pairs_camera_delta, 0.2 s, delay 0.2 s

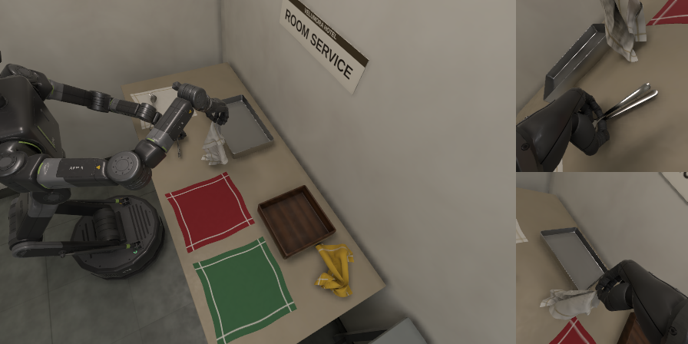R -175 -209 1064, -8 56 82, 62 -62 48, 0, tips 14 48 121, 21 57 126, 3 56 125, -13 51 122, -28 53 110. L -416 -167 1360, -8 56 83, -96 20 -22, 0, tips 18 -37 106, 19 -53 107, 7 -44 65, -10 -42 57, -22 -41 52. Base. Camera 1875, 8 -56 -82

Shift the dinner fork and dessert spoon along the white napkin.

R: position x=+0 y=+0 z=+0 rotation rx=-0.1 ry=+0.0 rz=+0.0 thumb thumb_x=+5 thumb_y=+21 thumb_z=-11 index index_x=-1 index_y=-18 index_z=-7 middle middle_x=+1 middle_y=-8 middle_z=-4 ring ring_x=+0 ring_y=+0 ring_z=+0 little little_x=+0 little_y=+1 little_z=+0 | L: position x=-5 y=-16 z=+11 rotation rx=-1.4 ry=+9.6 rz=+14.1 thumb thumb_x=+0 thumb_y=-4 thumb_z=-2 index index_x=+1 index_y=+3 index_z=-1 middle middle_x=+0 middle_y=+0 middle_z=+0 ring ring_x=+0 ring_y=+0 ring_z=+0 little little_x=+0 little_y=+0 little_z=+0 | base forward=+0 left=+0 turn_left=+0.0
